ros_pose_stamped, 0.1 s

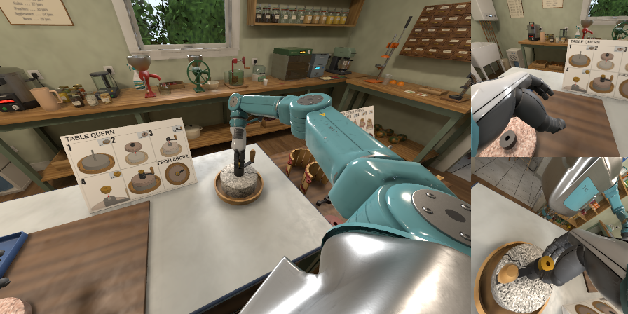R 471 -395 146, 1 1 -100, -67 75 0, 28, tips 14 24 124, 25 66 126, 6 68 125. L 503 221 197, 16 -62 -77, -97 -25 0, 57, tips 15 -11 125, 24 -83 126, 6 -84 125. Base. Head -42 38. Camera 119 -57 555, 59 -52 -62, -67 -75 0
right_pose: {position: {x: 0.4714, y: -0.3947, z: 0.1456}, orientation: {x: -0.356, y: 0.934, z: 0.002, w: 0.005}}
right_gripper: {position: 0.0276}
right_thumb: {thumb_x: 0.0135, thumb_y: 0.0244, thumb_z: 0.1238}
right_index: {index_x: 0.0246, index_y: 0.0659, index_z: 0.1256}
right_middle: {middle_x: 0.0059, middle_y: 0.0681, middle_z: 0.1251}
left_pose: {position: {x: 0.5034, y: 0.2208, z: 0.1965}, orientation: {x: 0.744, y: -0.575, z: 0.271, w: 0.208}}
left_gripper: {position: 0.0573}
left_thumb: {thumb_x: 0.0152, thumb_y: -0.0108, thumb_z: 0.1245}
left_index: {index_x: 0.0239, index_y: -0.0828, index_z: 0.1256}
left_middle: {middle_x: 0.0062, middle_y: -0.0835, middle_z: 0.1253}
base: {forward: 0.0000, left: 0.0000, turn_left: 0.000}
head: {pan: -0.729, tilt: 0.669}

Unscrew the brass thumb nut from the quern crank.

right_pose: {position: {x: 0.4727, y: -0.3961, z: 0.1456}, orientation: {x: -0.520, y: 0.854, z: 0.001, w: 0.001}}
right_gripper: {position: 0.0131}
right_thumb: {thumb_x: 0.0133, thumb_y: 0.0372, thumb_z: 0.1208}
right_index: {index_x: 0.0230, index_y: 0.0562, index_z: 0.1232}
right_middle: {middle_x: 0.0058, middle_y: 0.0583, middle_z: 0.1217}
left_pose: {position: {x: 0.5037, y: 0.2205, z: 0.1961}, orientation: {x: 0.744, y: -0.575, z: 0.271, w: 0.208}}
left_gripper: {position: 0.0577}
left_thumb: {thumb_x: 0.0154, thumb_y: -0.0105, thumb_z: 0.1245}
left_index: {index_x: 0.0238, index_y: -0.0830, index_z: 0.1256}
left_middle: {middle_x: 0.0062, middle_y: -0.0837, middle_z: 0.1253}
head: {pan: -0.726, tilt: 0.669}
